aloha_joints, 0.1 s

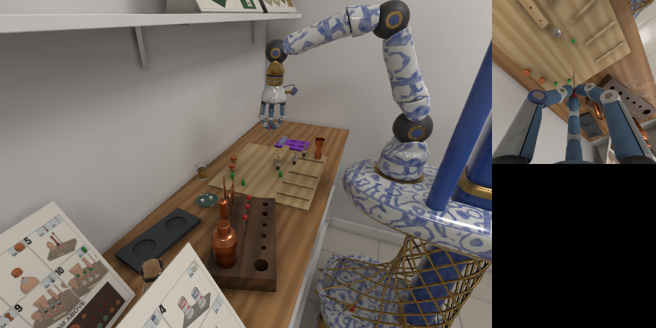R joints -20 18 2 94 -2 66 -101, 493 166 262, 4 0 -100, -55 84 -2, 8, tips 0 -10 146, 10 6 146, -12 6 146. Torso joints 532. Base. Camera 44 969 616, 50 -71 -49, -82 -57 -1
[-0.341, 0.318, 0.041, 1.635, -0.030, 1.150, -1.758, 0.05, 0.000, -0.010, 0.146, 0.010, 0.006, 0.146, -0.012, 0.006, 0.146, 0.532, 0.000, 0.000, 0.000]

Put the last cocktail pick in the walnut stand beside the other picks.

[-0.412, 0.366, 0.099, 1.567, -0.045, 1.182, -1.752, 0.00, 0.000, -0.004, 0.143, 0.000, 0.000, 0.141, -0.002, 0.001, 0.141, 0.532, 0.000, 0.000, 0.000]
